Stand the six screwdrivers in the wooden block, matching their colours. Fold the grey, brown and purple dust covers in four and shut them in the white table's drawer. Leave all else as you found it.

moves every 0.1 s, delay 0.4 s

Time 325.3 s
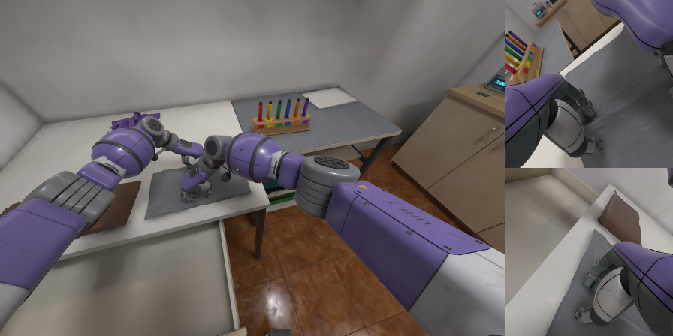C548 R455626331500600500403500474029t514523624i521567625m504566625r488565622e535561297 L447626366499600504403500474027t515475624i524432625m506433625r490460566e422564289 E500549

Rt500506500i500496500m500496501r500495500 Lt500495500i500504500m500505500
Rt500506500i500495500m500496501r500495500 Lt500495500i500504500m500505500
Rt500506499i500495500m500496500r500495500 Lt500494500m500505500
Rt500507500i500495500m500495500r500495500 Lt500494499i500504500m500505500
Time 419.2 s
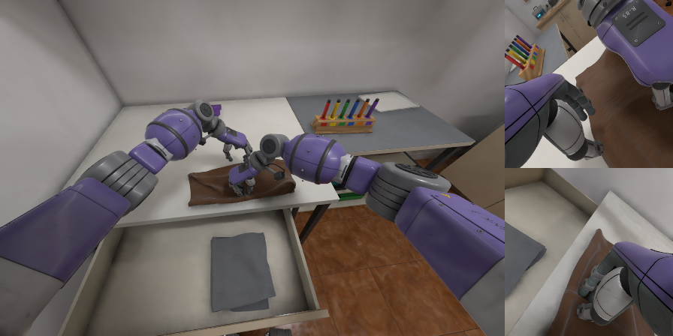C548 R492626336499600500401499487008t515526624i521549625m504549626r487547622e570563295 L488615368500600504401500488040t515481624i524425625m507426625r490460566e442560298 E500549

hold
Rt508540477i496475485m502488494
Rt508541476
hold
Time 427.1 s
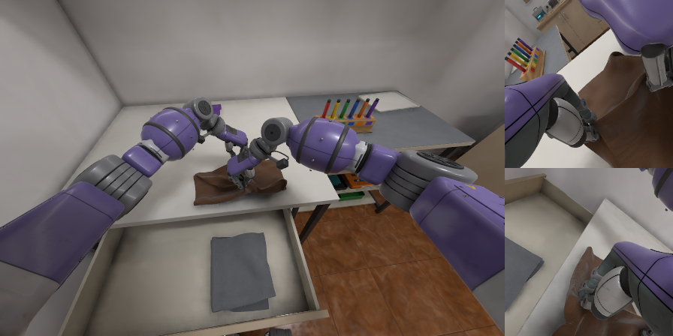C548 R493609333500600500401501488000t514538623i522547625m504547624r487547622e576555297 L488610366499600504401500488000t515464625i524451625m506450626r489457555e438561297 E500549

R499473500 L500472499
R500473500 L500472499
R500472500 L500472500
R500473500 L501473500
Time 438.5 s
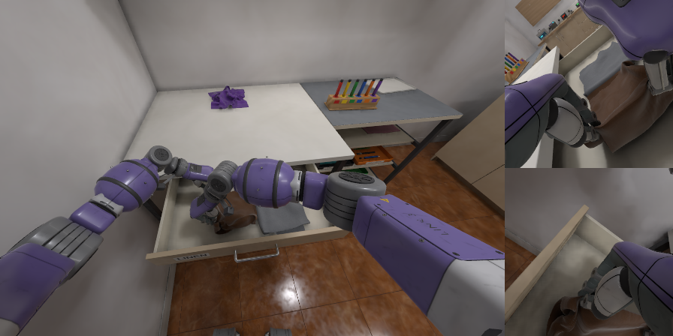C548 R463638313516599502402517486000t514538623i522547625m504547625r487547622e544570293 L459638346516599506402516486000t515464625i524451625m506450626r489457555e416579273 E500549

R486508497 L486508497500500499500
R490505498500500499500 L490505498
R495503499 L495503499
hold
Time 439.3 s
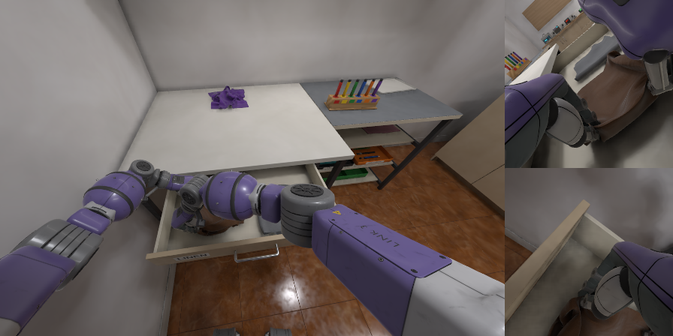C548 R450647310521598503403521486000t514538623i522547625m504547625r487547622e527571289 L445647344520598507403521487000t515464625i524451625m506450626r489457555e416579273 E500549

hold
R500500501
hold
hold
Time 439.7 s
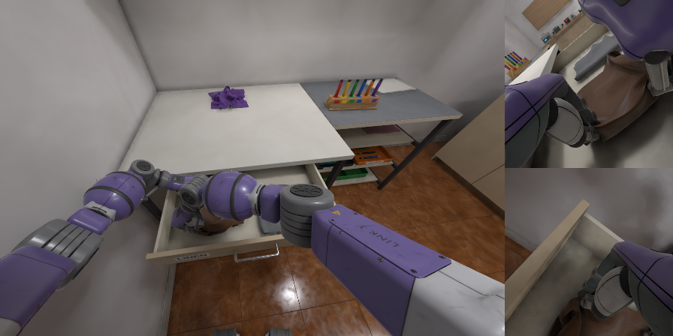C548 R450647311521598503403521486000t514538623i522547625m504547625r487547622e527571289 L445647344520598507403521487000t515464625i524451625m506450626r489457555e416579273 E500549

hold
Rt507536480i496478488m501490494r500503500 Lt506455475i493519490m497521486r500501501
Rt504517493i499498498m500504499r499512501 Lt503478490i499501498m499504494r501502504
Rt502492501i500517501m500521502r499524502 Lt501507499i500483501m500483499r501502506
Rt501482502i500523501m500525502r499521500 Lt500518500i500475501m500480499r501503507
Rt502477503i499523500m500520500r501514499 Lt500523500i500479499m500476500r500502507
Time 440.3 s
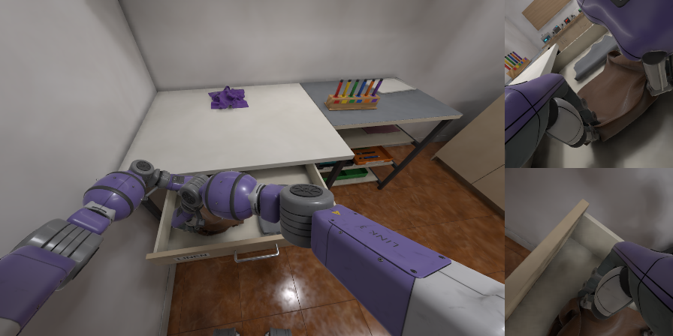C548 R450647311521598503403521486000t514538623i522547625m504547625r487547622e527571289 L445647344520598507403521486000t515464625i524451625m506450626r489457555e416579273 E500549

Rt500486502i499513500m500509499r501506498 Lt499515500i499487499m500487500r500501505
Rt500496500i499504500m500502499 Lt500504499i499496499m500495500
Lt500499500r500499501
Ri500499500 Lm500502500
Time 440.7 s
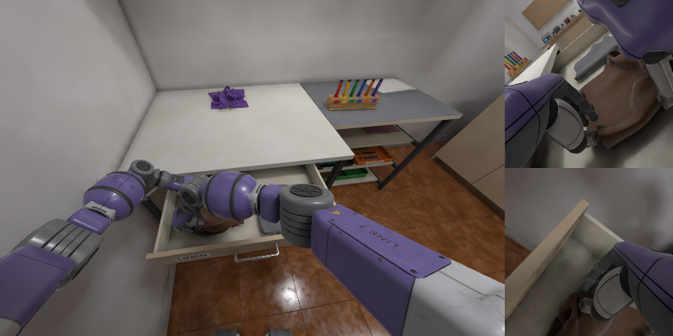C548 R450647311521598503403521486030t515525624i522569626m504571626r486570622e527571289 L445647344520598507403521486032t515477625i524429626m506430625r490460563e416579273 E500549

hold
hold
hold
hold
hold
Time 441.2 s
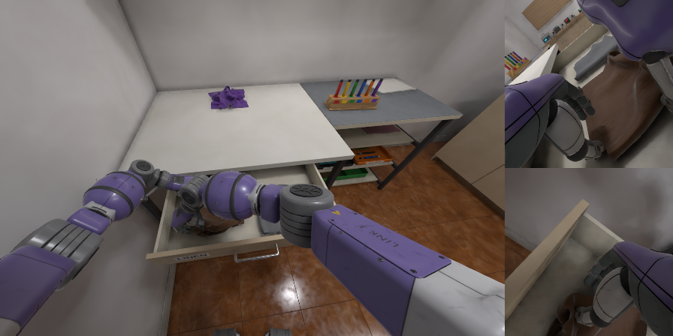C548 R450647311521598503403521486037t515521624i521573626m504573625r487573621e527571289 L445647344520598507403521486040t515480624i523425625m506426625r490460566e416579273 E500549

L500500501
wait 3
R498490500 L499493500
R497479499 L497485499
R499469499500500502500 L495477498
R502463500500500504500 L496473498
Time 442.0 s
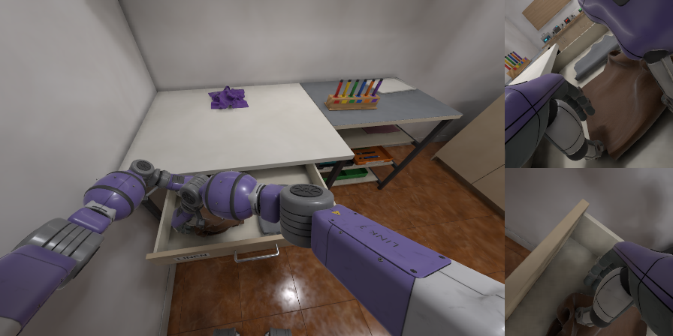C548 R450647311521598503403521486037t515521624i521573626m504573625r487573621e527571289 L445647344520598507403521486040t515480624i523425625m506426625r490460566e416579274 E500549

R511463501499500507500e531489514 L500472499499500503500
R518463502498500510500e541491513 L503471500499500505500
R523464501498501511500 L506470502499500507500
R524468500499500510500t500502500i500496500m500497500r500498500 L507471501499500507500e489487502
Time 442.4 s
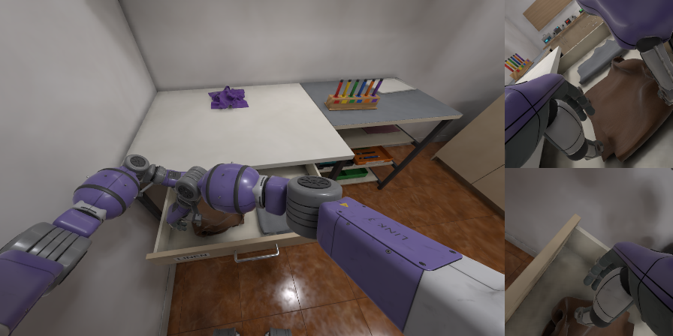C548 R449635311518598503403518486037t515521624i521573626m504573625r487573621e532567293 L444638343520598507403520487040t515480624i523425625m506426625r490460566e411577270 E500549

R529478498501500507500t500505500i500494500m500495500r500496500 L507471501499500507500e490486504
R535489495502500503500i500494500m500495500r500496500 L506472502499499507500t500498500i500501500m500502500
R540495493503500501500t500504500i500494500m500495500r500496500 L508474502498496506500t500496500i500504500m500504500
R541497492504500501500t500504500i500494500m500495500r500496500 L510478503498493505500t500496500
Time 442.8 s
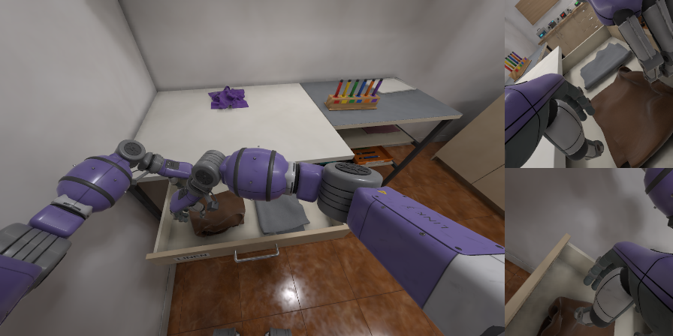C548 R458619311502600502401503486036t515521624i521572626m504572625r487573621e551564297 L445625344510599506402510486040t515480624i523425625m506426625r490460566e405572269 E500549

R540499491505500501500t500504500i500494500m500495500r500496500 L511484503499491502500t500497500i500504500m500503500
R539499492505500500500t500504500i500494500m500494500r500496500 L511489503499488500500t500496499i500501500r500500499
R539499492504500500500t500504500i500494500m500494500r500496500e539492486 L510492502499487499500t501486497i500505499m500506498r500500497
R539498492504500500500t500504500i500494500m500494500r500496500 L510493502499487499500t500499500i501500500m500501500r500501500
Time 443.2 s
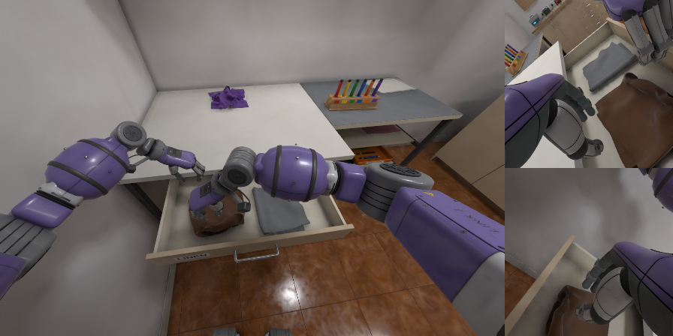C548 R474615308499600507401500486023t515527624i521564626m504566626r487567621e570564294 L448614344500600504402501480034t515477624i523428625m506429625r490460566e403568271 E500549

R540498492505500500500t500504500i500493500m500494500r500496500 L511493503500487500500t500492498i500505499m500504499r500500499
R540499491505500500500t500504500i500494499m500494499r500496500 L511492503500487500500t499507502i500499501m500497502r500500502
R538501488505500501500t500504500m500494499r500496500 L511492502499487499500i500499501
R537504484506499501500t500504500m500496500r500496500 L511492503499487499500m500497501r500500501
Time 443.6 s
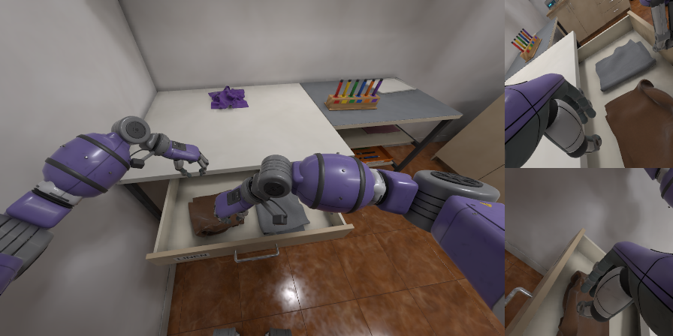C548 R492615305498599515401500487011t515532624i521557626m504558626r487562621e588561287 L453610346500600502407501462021t516469623i524432624m506434624r490460564e402568271 E500549

R535507482508500501500t500505500r500495500 L511492503499487499500
R535509480509500501500t499505500r500495500 L510493503499487500500
R534509479508500501500t499505500r500495500 L509496502500487500500
R534509478508500500500t500504498i500498499m500498499 L508498502500487500500
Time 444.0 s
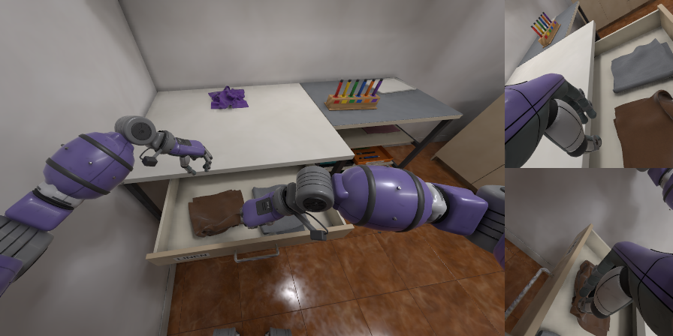C548 R509615300496597523401499486000t516536624i521550625m504551625r487557621e605558275 L458606347500600501417500445028t515475624i524431625m506431625r490460566e403568271 E500549

R534510478509500500500t502518492i499489496m500494497 L507499503500487500500
R532513481509500501500t505533483i498480491m501490495 L507499503500487500500
R525523487508500501500t504526488i499484493m501493496 L506500503500487500500
R519533492507500501500t502515493i499489495m500497498 L506500504500487500500
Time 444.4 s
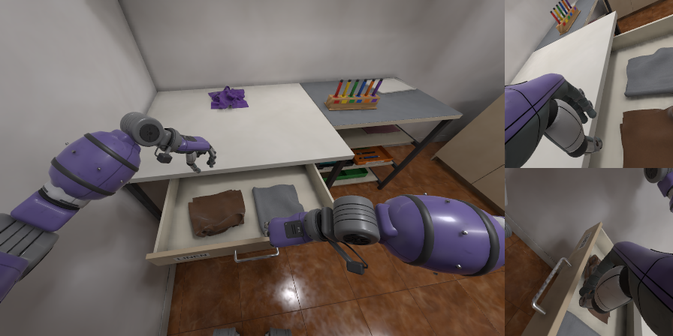C548 R524619291495593536401500486000t515540625i521552625m504551625r487552621e618554257 L462604348500600500430500429029t515475625i524431625m506431625r490460566e404569271 E500549

R513538496506500501500t501505498i500494498m499499500 L507500504500487500500
R510539499505500501500t501498500i502497500m499501501 L506501503500487500500
R505534502503500500500 L505500503500489500500
R501530504t500499499i500498499 L505500502500491500500
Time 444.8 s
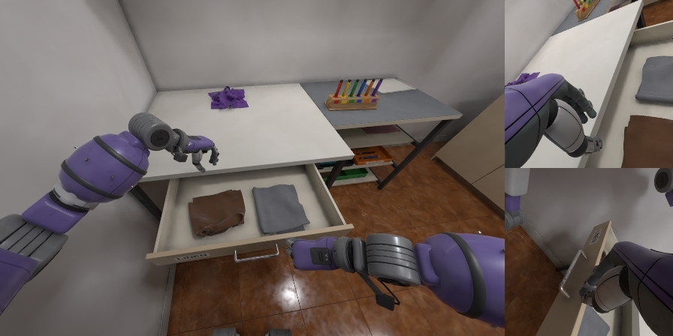C548 R535628286493588548401500487000t514545623i519552626m505549625r487551621e623550244 L465604349500600500445500416029t515475625i524431625m506431625r490460566e407571272 E500549

R499522505t500501499 L504500502500493500500
R500515503 L503501501500495500500
R500508502 L501500501500497500500
Rm500500499
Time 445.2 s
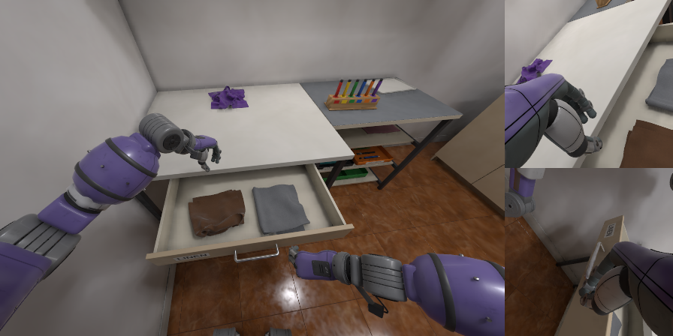C548 R538643286493585552401500486000t514541623i521551626m504549625r487551621e620558243 L467604351500600500461500408029t515475625i524431625m506431625r490460566e410574273 E500549

hold
hold
R498500508501500500500i500498500m500499500
R497500518t501502500
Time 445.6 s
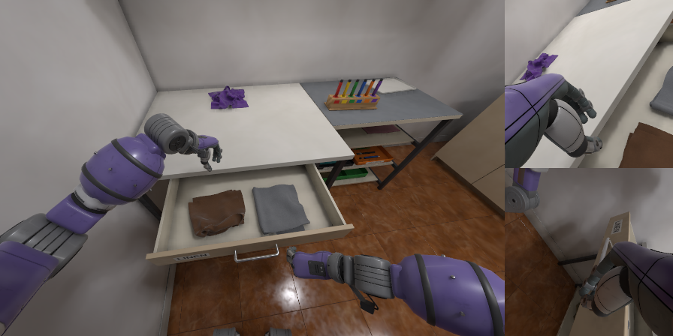C548 R538647287493585552401500486000t514541623i521551625m504550625r487551621e619561243 L468604351500600500465500406029t515475625i524431625m506431625r490460566e411574274 E500549

R496500525502499500500
R496501531503499501500
R497500539505500501500t501503500i499498499
R497500545506501500500
R496500544506501500500
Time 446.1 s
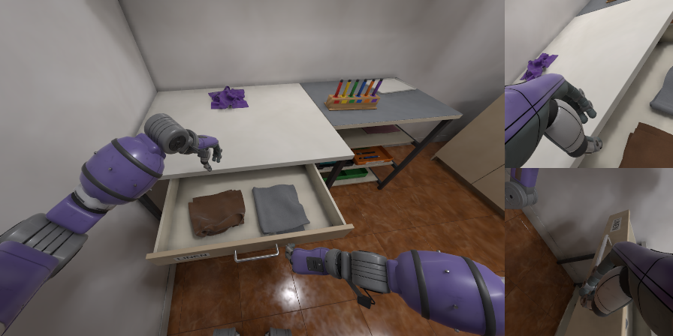C548 R537647292493585553401500486000t514541623i522551626m504549625r487550621e618562248 L468604351500600500465500406029t515475625i524431625m506431625r490460566e411574274 E500549

R497500544507501501500
R497499543507501501500i500497499
R497499543506501501500
R496499544506500501500
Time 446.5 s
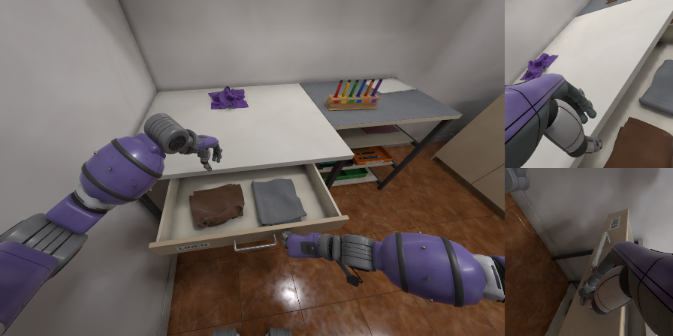C548 R534648305491581557401500485000t515541624i521551626m504549625r488548619e614564256 L468604351500600500465500406029t515475625i524431625m506431625r490460566e411574274 E500549

R497499544506500500500
R497498544506501500500
R497498544506501501500
R497498543505501501500
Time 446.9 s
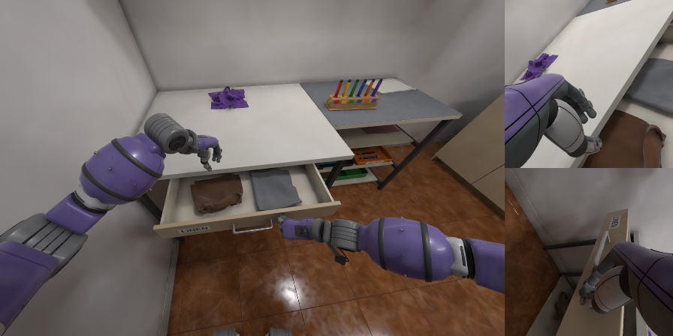C548 R532649319490576564401499485000t515542624i521551626m504549625r488548619e609566263 L468604351500600500465500406029t515475625i524431625m506431625r490460566e411574274 E500549

R497497543504501500500
R497497544
R497497544
R497497544501501501500
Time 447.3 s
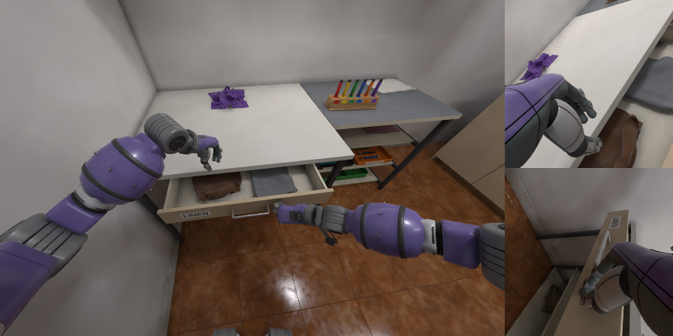C548 R530649334489571570401500485000t515542624i521551626m504549625r488548619e603567271 L468604351500600500465500406029t515475625i524431625m506431625r490460566e411574274 E500549

R497497543
R498497540501501500500
R499497535r499504503
R500497528501501500500
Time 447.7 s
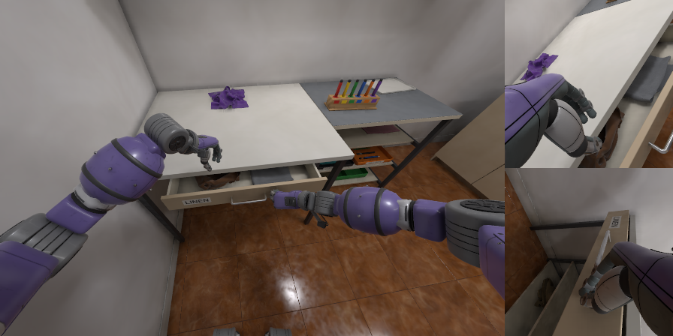C548 R528649349489569571401500485000t515542624i521551626m504549625r488547619e594565282 L468604351500600500465500406029t515475625i524431625m506431625r490460566e411574274 E500549

R500497522
R501497516
hold
hold
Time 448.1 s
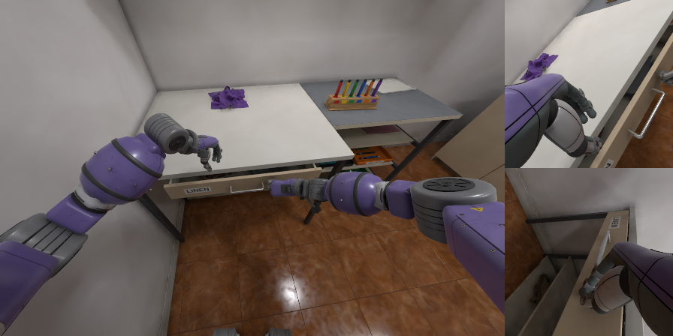C548 R526649361489569572401500485000t515542624i521551626m504549625r488547619e584563289 L468604351500600500465500406029t515475625i524431625m506431625r490460566e411574274 E500549

hold
R502496510
R502496513
R502496515
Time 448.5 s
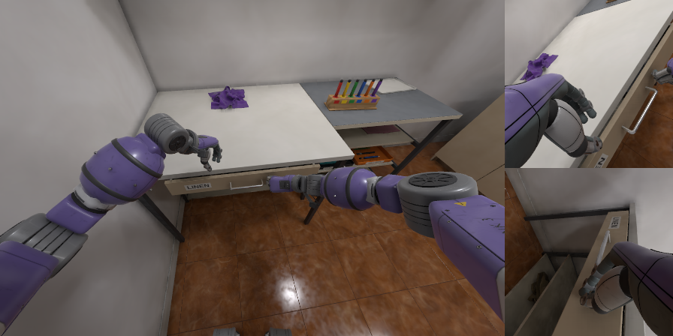C548 R526649364489568572401500484000t515542624i521551626m504549625r488547619e582563290 L468604351500600500465500406029t515475625i524431625m506431625r490460566e411574274 E500549

R502496515500502500500
R502497514
R503497514
R503496514
R503496515
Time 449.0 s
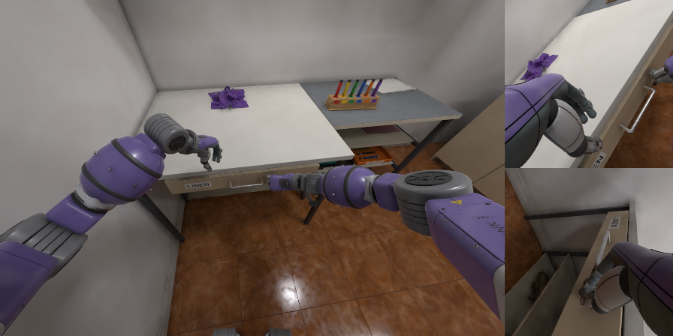C548 R526649366489568572401500485000t515542624i521551626m504549625r488547619e581563291 L468604351500600500465500406029t515475625i524431625m506431625r490460566e411574274 E500549

R502497515
R503497515
R503496514501502500500
R503496514
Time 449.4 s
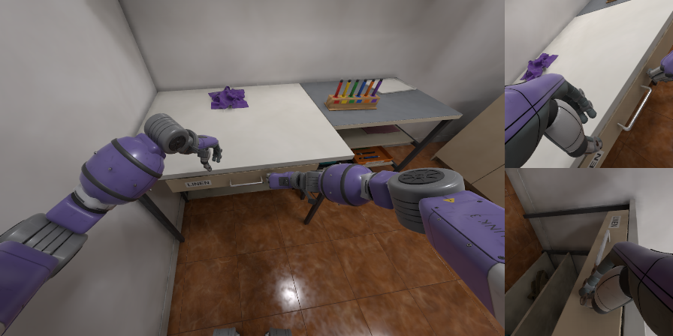C548 R525649368489568572401500485000t515542624i521551626m504549625r488548619e578563292 L468604351500600500465500406029t515475625i524431625m506431625r490460566e411574274 E500549

R503496515
R503496515
R503496515
R504496516500502500500
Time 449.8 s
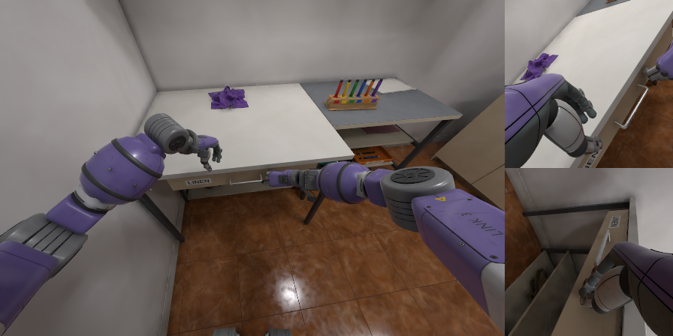C548 R525649370489568573401500486000t515542624i521551626m504549625r488548619e576564293 L468604351500600500465500406029t515475625i524431625m506431625r490460566e411574274 E500549

R500501501500500500500
hold
hold
hold
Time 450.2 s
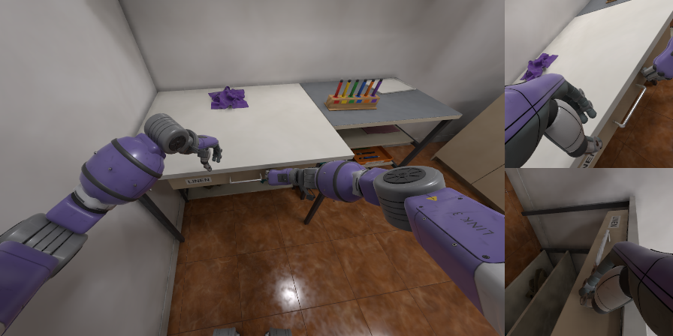C548 R525649372489568573401500485000t515542624i521551626m504549625r489546618e573564294 L468604351500600500465500406029t515475625i524431625m506431625r490460566e411574274 E500549

hold
hold
R501501501
R501498496496503502500 L501500502
